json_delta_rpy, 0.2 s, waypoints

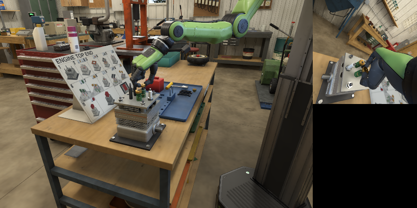R 689 -136 1007, 16 -17 -97, 95 30 11, 8, tips 16 31 106, 18 62 108, 6 45 65, -10 43 57. Base. Camera 917 481 1240, -38 -83 -42, -91 42 -1

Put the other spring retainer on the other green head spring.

{"arm": {"position": {"x": 0.0, "y": 1.3, "z": 1.9}, "rotation": {"roll": 0.1, "pitch": 0.2, "yaw": 0.1}, "grip": 0.00, "thumb": {"thumb_x": -0.4, "thumb_y": 1.7, "thumb_z": -0.9}, "index": {"index_x": 0.9, "index_y": -5.3, "index_z": -2.4}, "middle": {"middle_x": 0.0, "middle_y": 0.0, "middle_z": -0.1}, "ring": {"ring_x": 0.0, "ring_y": 0.0, "ring_z": -0.1}}}
